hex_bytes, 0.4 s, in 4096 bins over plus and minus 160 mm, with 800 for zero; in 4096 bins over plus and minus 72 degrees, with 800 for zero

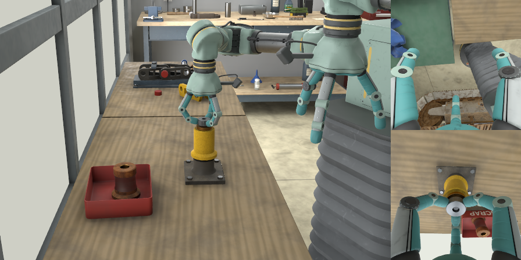R 25 445 1262, 0 100 0, -43 0 -90, 30, tips 0 -23 132, 20 11 132, -20 11 132. L 239 275 796, 0 100 0, -46 0 89, 142, tips 0 82 147, 71 -41 147, -71 -41 147. Base. Camera 1448, 0 34 94, 100 0 0

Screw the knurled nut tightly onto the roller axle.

8027FD8078018045B9C1880078482B8AC85285376A867853800800800800800800000800800800800800800800800800800800800
